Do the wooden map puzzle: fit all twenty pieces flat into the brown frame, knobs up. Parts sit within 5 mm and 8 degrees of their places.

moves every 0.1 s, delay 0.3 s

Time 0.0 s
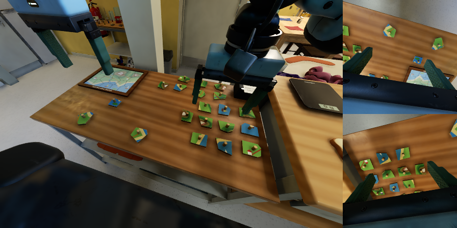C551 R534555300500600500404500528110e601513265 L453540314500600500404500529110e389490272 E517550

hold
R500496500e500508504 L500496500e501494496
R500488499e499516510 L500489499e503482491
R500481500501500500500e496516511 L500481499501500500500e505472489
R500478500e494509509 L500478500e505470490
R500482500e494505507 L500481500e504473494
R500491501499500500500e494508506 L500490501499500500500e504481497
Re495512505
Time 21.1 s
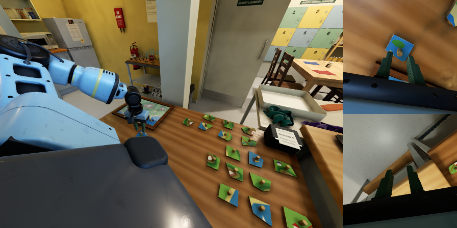C538 R611574191500600500443500582030e597544120 L460622362500600500403500525031e405524332 E556538

L500504500
L500502500
hold
hold
hold
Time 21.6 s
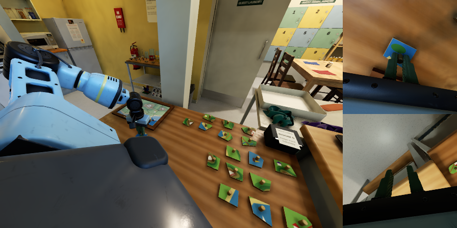C538 R611574191500600500443500582030e597544120 L461628362500600500403500525012e405526334 E556538

hold
L500494500
L500486501500500500500e494495494
L499472507
L497464516
L494470534
L492482550
L492493557
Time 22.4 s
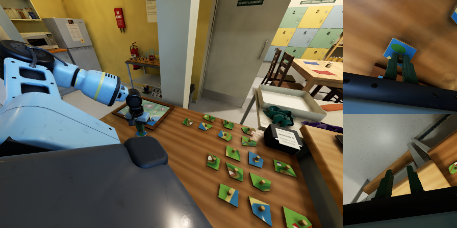C538 R611574191500600500443500582030e597544120 L460620364500600501403500525012e403523330 E556538

L492502556500499499500
L493513544
L494521529
L497521515
L499516506
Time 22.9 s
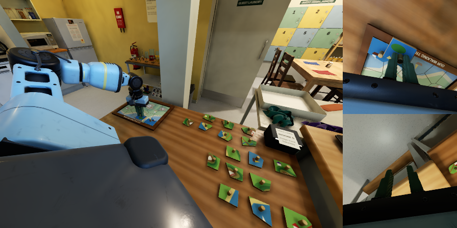C538 R611574191500600500443500582030e597544120 L456614391501600499403501524012e408534338 E556538

L500508502
L500503500
hold
hold
hold
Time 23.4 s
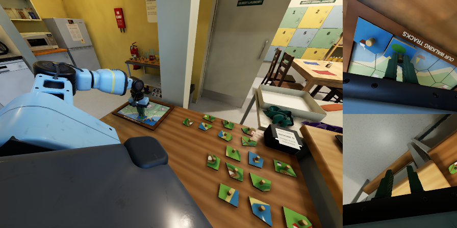C538 R611574191500600500443500582030e597544120 L455622397500600500403500524012e410539340 E556538

L500502499500501500500
L499503499
L499505500500501500500
L500505500
L501506499
L500505499
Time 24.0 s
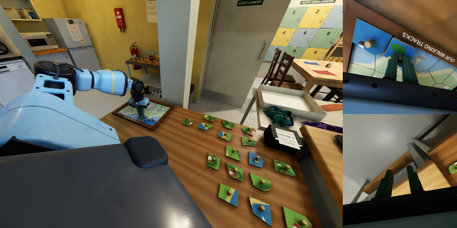C538 R611574191500600500443500582030e597544120 L455623396500600500403500525012e410539340 E556538

L500505499
L500505499
L500504499
hold
hold
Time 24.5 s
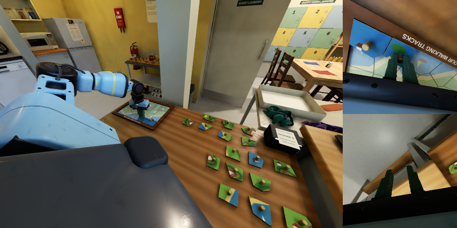C538 R611574191500600500443500582030e597544120 L455626396501600500403500525012e410540341 E556538

L500500500500500500510
L500500500500500500519
hold
hold
L500499500
L500498500
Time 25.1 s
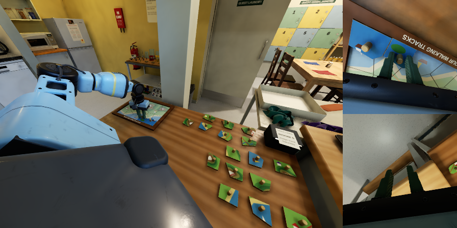C538 R611574191500600500443500582030e597544120 L455627396500600500403500525031e410540341 E556538

L500491500500500501500
L503484499500502501500
L517481491499510501500
L535483482499519500500
L549490475498528501500
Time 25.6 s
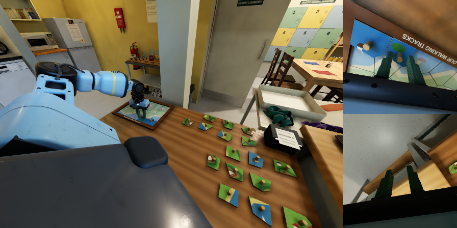C538 R611574191500600500443500582030e597544120 L455623396500600501404499526031e410539340 E556538

L556496472498535501500
L559500471498538501500
L559501471499538502500
L559501471499537502500e538546514
L559500471499537502500e547540513
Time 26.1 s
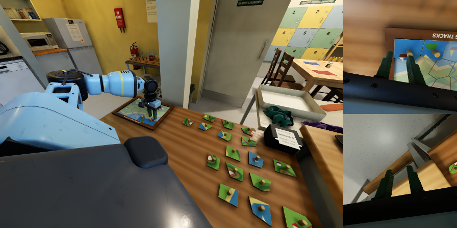C538 R611574191500600500443500582030e597544120 L481618383498600499431500572031e416551345 E556538

L560500471499538502500
L559501471499538502500
L559501471499538502500
L559501471500539501500e557511502
L559500471501541501500e556501501
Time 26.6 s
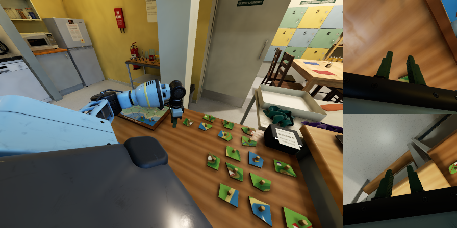C538 R611574191500600500443500582030e597544120 L513618367493600500495499600031e442572351 E556538

L559500472501542502500e556493499
L559501471501543502500e557493495
L560499472501543501500e556495489
L560500471501543501500e555497484
L559499472502543500500e552494481
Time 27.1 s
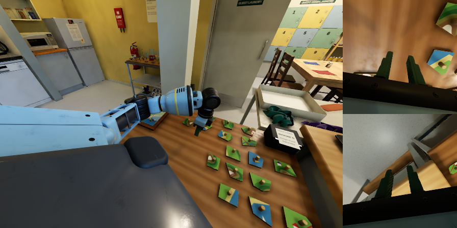C538 R611574191500600500443500582030e597544120 L545617352492599507567500575031e473573351 E556538

L559501472502544500500e550493478
L560500472502543500500
L559500471502543499500
L558500472502542499500
L550502476501537499500
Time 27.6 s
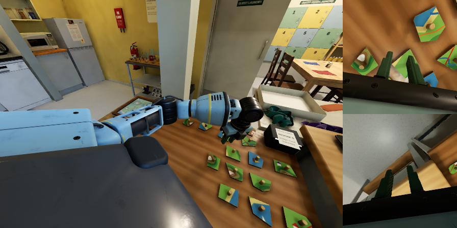C538 R611574191500600500443500582030e597544120 L578618337499599514600500503031e502570340 E556538

L542503480501530498500
L528506487501522498500
L517507492500514499500
L507506497500507499500
L502503499
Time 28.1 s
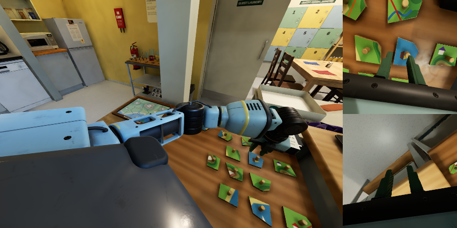C538 R611574191500600500443500582030e597544120 L603618324510598515582500443031e520566325 E556538

hold
hold
L500506500
L501513501
L501517501
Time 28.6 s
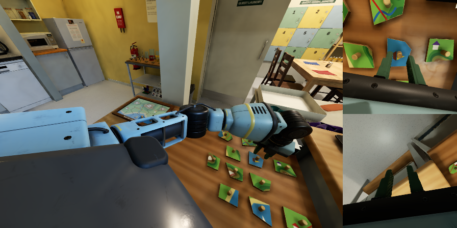C538 R611574191500600500443500582030e597544120 L605620324511598514579500438031e521567323 E556538

L500516500500500500469
L500511500
L500505500
hold
hold
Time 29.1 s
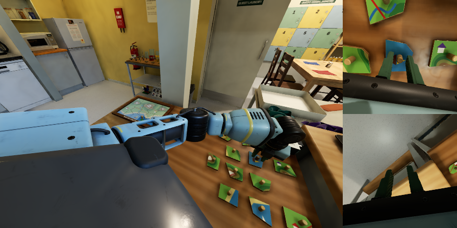C538 R611574191500600500443500582030e597544120 L605627324511598514579500438012e522570322 E556538

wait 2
L500492500500500501500
L498482501500499501500
L489469505500494500500
L477464511500490500500
L462471520500487500500
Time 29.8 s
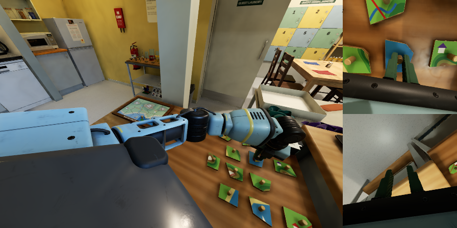C538 R611574191500600500443500582030e597544120 L605624324511598514579500439012e522568322 E556538

L449485526500485501500
L442496529500484501500
L440499529499484501500
L440501529499484501500
L440501529500484501500
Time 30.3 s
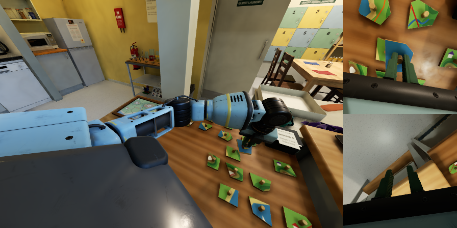C538 R611574191500600500443500582030e597544120 L583612335507598517591500459012e504568340 E556538

L440500529500484501500e445499521
L440500530500484500500e443496518
L440501530500484500500e443495513
L440501529499484501500e444494509
L441500529499484501500e445491505
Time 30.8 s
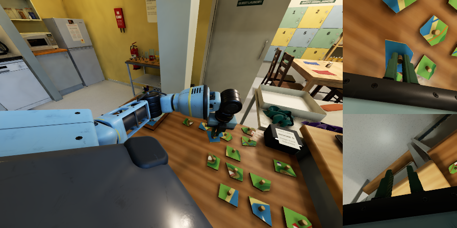C538 R611574191500600500443500582030e597544120 L551612350502598518599500488012e474569352 E556538

L441500528500484500500e445488501
L442499529501484500500
L442500529500485500500
L442500529500485500500
L442500528500484500500
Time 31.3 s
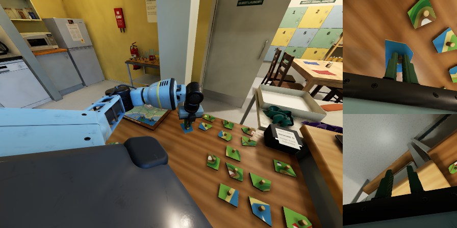C538 R612574191500600500443500582030e597544120 L519612366497598518598500518012e444563354 E556538

L441500528500484501500
L441499529500484501500
L442499529500484500500
L442500529500485500500
L441500528500485500500
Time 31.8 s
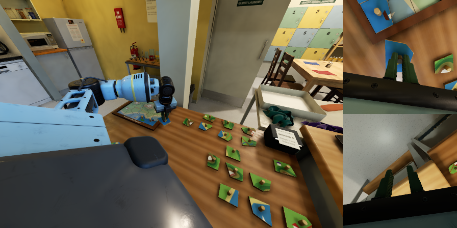C538 R611574191500600500443500582030e597544120 L487612381491598516589501546012e419552347 E556538

L442500528500484500500
L443500528500484500500e484491488
L445503527500486500500
L456512522501489500500
L467521516501492501500
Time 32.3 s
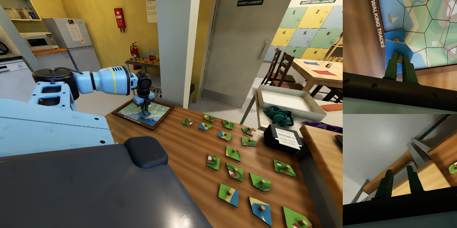C538 R612574191500600500443500582030e597544120 L455612397488599512572501570012e407543339 E556538

L482521509
L494517504500499500500
L499510501
hold
hold
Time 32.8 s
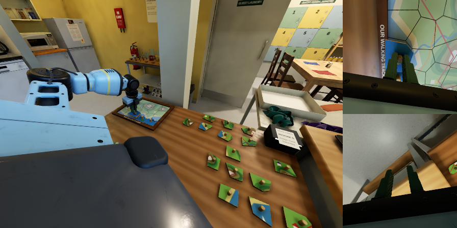C538 R612574191500600500443500582030e597544120 L440621404486598511562501578012e406543338 E556538

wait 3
L501501501
L501502502
L500504501
L500505500
L500506499
L500506499
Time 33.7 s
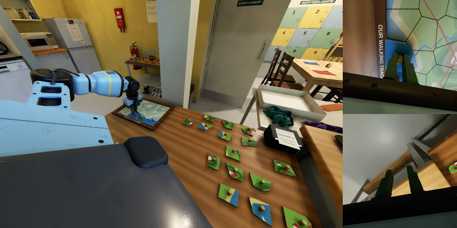C538 R612574191500600500443500582030e597544120 L441622405486598511562500578012e406544338 E556538

L500506499
L500505500
L500503500
hold
hold
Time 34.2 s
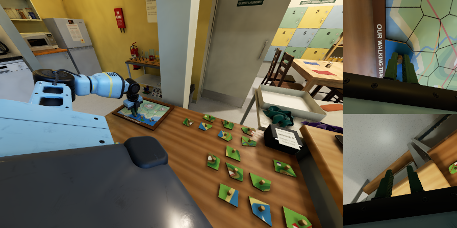C538 R612574191500600500443500582030e597544120 L441626404486598511562500578012e407544339 E556538

L500501500500500500510
L500500500500500500519
hold
hold
hold
L500498500
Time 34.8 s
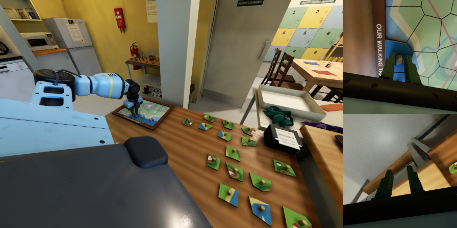C538 R612574191500600500443500582030e597544120 L441626404486598511562500578031e407544339 E556538

L500492500
L503485499
L518482496
L536483492500500499500
L552489489499501498500
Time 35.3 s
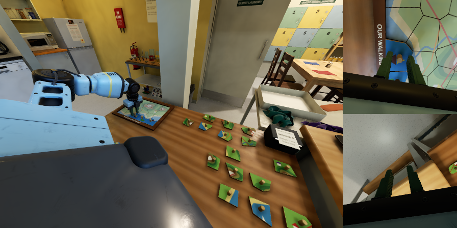C538 R612574191500600500443500582030e597544120 L441623404486598511562500578031e406543338 E556538

L560496487498501498500
L564500486498501498500
L564501487498502498500
L564501487498502498500
L563501486498501498500
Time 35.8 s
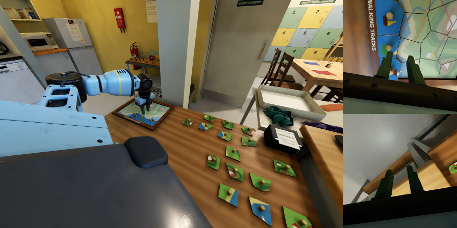C538 R612574191500600500443500582030e597544120 L468617399489599509563500577031e415550345 E556538

L563500486498501498500
L564500486498502498500e547517512
L563501487498502498500e548513509
L563501487498502498500
L563501486499501498500
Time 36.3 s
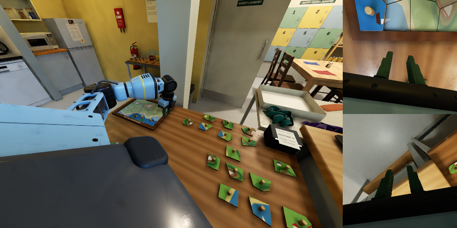C538 R612574191500600500443500582030e597544120 L503618391493600506566500575031e438561353 E556538

L563500486499501498500
L563500487498502498500
L561501487498502498500
L553502488499501498500
L542503490499501498500
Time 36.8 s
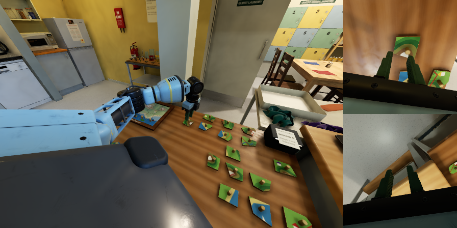C538 R611574191500600500443500582030e597544120 L537617384497600502568501574031e467567354 E556538

L528507494499501498500
L516508497
L506506499
L502502500
hold
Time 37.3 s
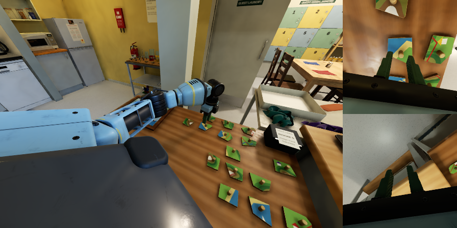C538 R611574191500600500443500582030e597544120 L557620380499600500569500572031e487568349 E556538

hold
L499506500
L499512500
L499516500
L500515500500500500469
L500511500
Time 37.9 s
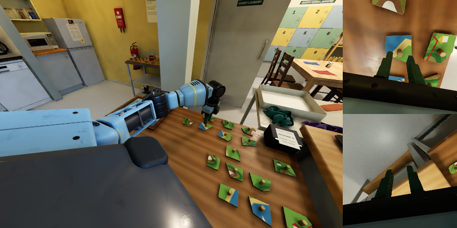C538 R611574191500600500443500582030e597544120 L558622380500600500569500572031e487569348 E556538

L500505500
hold
L500502500
hold
hold
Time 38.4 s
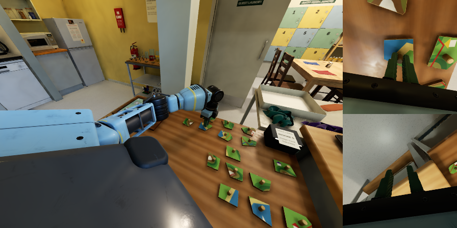C538 R612574191500600500443500582030e597544120 L558627380500600500569500572012e487571348 E556538

L500494500
L498484500500499499500e495491505
L491470503500493499500e486486509
L479464506500487500500
L462472510500483500500
L447484514500481500500
L439494516499480501500
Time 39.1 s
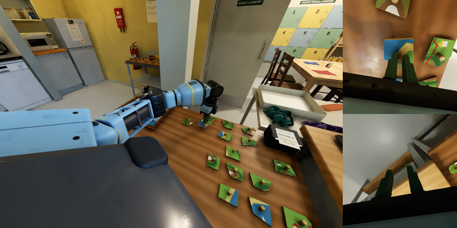C538 R611574191500600500443500582030e597544120 L553616381500600501561499579012e482566351 E556538

L439498516499480500500
L439500515500480500500
L439500516500480501500
L439500516499479500500e451486496
L439500516499479500500
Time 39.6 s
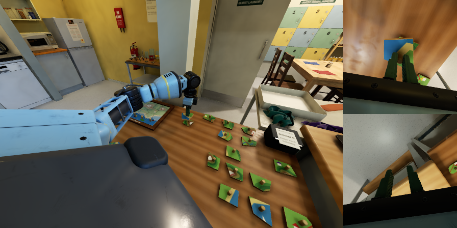C538 R611574191500600500443500582030e597543120 L522612389500600501529499596012e452565354 E556538

L439500516500480500500
L440500516500480500500
L439499516500480500500
L439500516500480501500
L439500516500480501500
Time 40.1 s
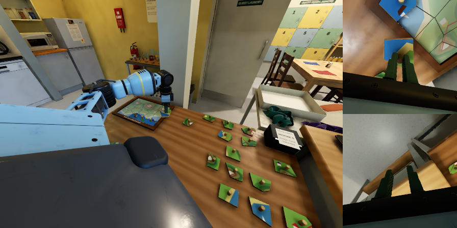C538 R612574191500600500443500582030e597544120 L489613397500600500490500599012e427557350 E556538

L439500516500479500500
L439499517500479500500
L439499516500480500500
L440501516501480500500
L443504515501481500500
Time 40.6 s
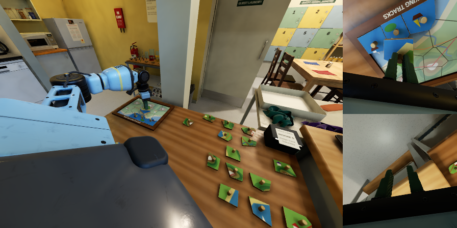C538 R612574191500600500443500582030e597544120 L456613406500600500453500588012e412547343 E556538

L454512512500485500500
L467519509500490501500
L482520505500495501500
L494516502
L499509500
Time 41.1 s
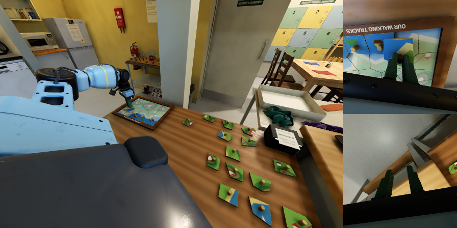C538 R612574191500600500443500582030e597544120 L429617413500600500429500570012e409544340 E556538

L500503500
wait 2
L500500500
hold
L499502500
L499503499
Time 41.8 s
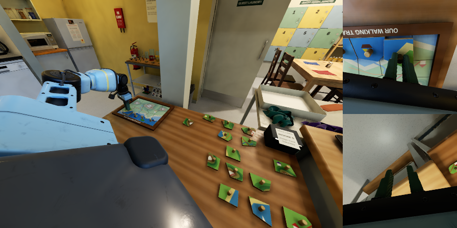C538 R612574191500600500443500582030e597544120 L427622414499600500428500569012e410545341 E556538

L500505499
L500505500
L500505500
L500505499
L500506499
L500506499
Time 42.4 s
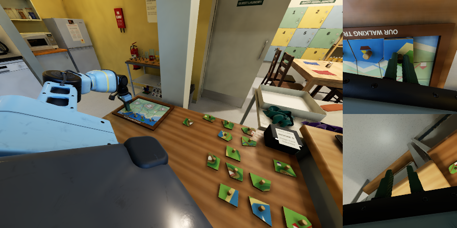C538 R612574191500600500443500582030e597544120 L427624413499600500428500569012e410546341 E556538

L500504500
hold
hold
L500502500500500500510
L500501500500500500519
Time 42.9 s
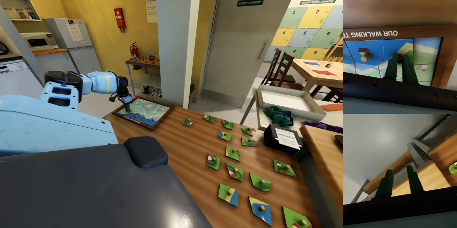C538 R612574191500600500443500582030e597544120 L426626413500600500428500569012e410546342 E556538

hold
L500498500
L500491499
L503484497
L515482486e488491491
